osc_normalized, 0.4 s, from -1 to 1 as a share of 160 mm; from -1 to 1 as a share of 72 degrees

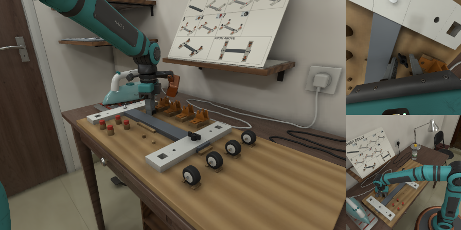R 490 414 793, 1 0 -100, 53 85 0, 33. Camera 315 -322 1084, 32 87 -38, 94 -35 -2

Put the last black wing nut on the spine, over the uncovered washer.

[-0.003, 0.006, 0.024, 0.000, 0.000, 0.000, 1.00]
